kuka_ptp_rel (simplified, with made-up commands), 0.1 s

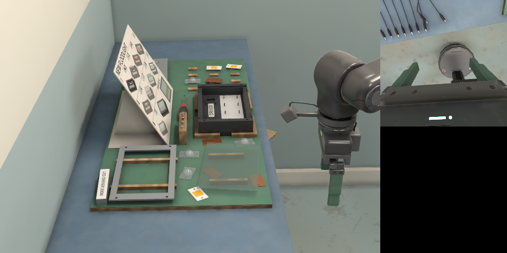R joints -29 21 83 0 76 29, 479 159 284, 0 0 -100, 0 -100 0, 110. Torso joints 466. Base. Camera 645 1110 932, 9 -87 -49, -100 -9 -3

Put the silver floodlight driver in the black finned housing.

SET_base({forward 6.7, left -11.7, turn_left 0.13})
